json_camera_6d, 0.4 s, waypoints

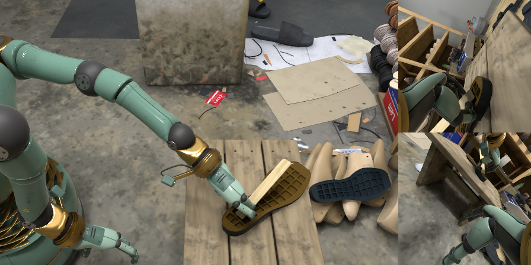R -183 251 792, 0 69 72, 100 3 -3, 81, tips 13 -10 103, 18 89 104, 3 90 105. L 94 159 783, 49 61 62, -55 -34 77, 10, tips 14 -23 90, 15 -54 91, 5 -37 56. Camera 950, 0 -69 -72
{"right": {"position": [-0.183, 0.251, 0.792], "rotation": [0.044, -0.720, 0.693, 0.999, 0.034, -0.028], "gripper": 0.081, "thumb": [0.013, -0.010, 0.103], "index": [0.018, 0.089, 0.104], "middle": [0.003, 0.090, 0.105]}, "left": {"position": [0.094, 0.159, 0.783], "rotation": [-0.676, 0.719, -0.165, -0.547, -0.339, 0.766], "gripper": 0.010, "thumb": [0.014, -0.023, 0.090], "index": [0.015, -0.054, 0.091], "middle": [0.005, -0.037, 0.056]}}

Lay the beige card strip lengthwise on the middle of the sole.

{"right": {"position": [-0.183, 0.251, 0.792], "rotation": [0.044, -0.719, 0.693, 0.999, 0.034, -0.029], "gripper": 0.081, "thumb": [0.013, -0.010, 0.103], "index": [0.018, 0.089, 0.104], "middle": [0.003, 0.090, 0.105]}, "left": {"position": [0.094, 0.162, 0.786], "rotation": [-0.670, 0.721, -0.176, -0.558, -0.333, 0.760], "gripper": 0.007, "thumb": [0.014, -0.024, 0.089], "index": [0.015, -0.050, 0.090], "middle": [0.005, -0.037, 0.056]}}
